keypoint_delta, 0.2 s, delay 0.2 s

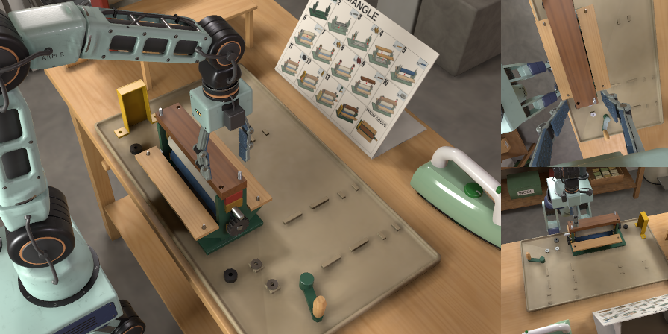R -48 866 781, 1 100 0, 83 0 56, 76. Base. Camera 1112, 0 75 66, 100 0 0

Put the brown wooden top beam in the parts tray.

R452490571499500502499501502 B500500500
